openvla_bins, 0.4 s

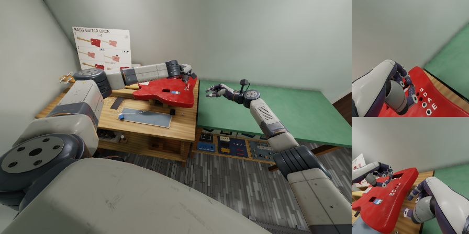R 192 -142 697, -91 19 36, 8 -80 60, 10, tips 15 29 125, 16 65 125, 6 44 74, -10 40 66, -21 39 59. L 75 -242 749, 18 33 93, -43 87 -23, 2, tips 18 -34 107, 19 -56 108, 7 -45 67, -10 -42 59, -22 -40 54. Base. Head 26 53. Camera 1439, 0 -60 -80

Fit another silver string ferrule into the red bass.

128 128 128 128 128 128 27 128 128 128 128 128 128 128 128 128 128 128 128 128 128 128 120 141 135 84 117 143 0 128 128 128 128 128 128 128 128 128 128 128 128 128 128 128 128 128 128 128 128
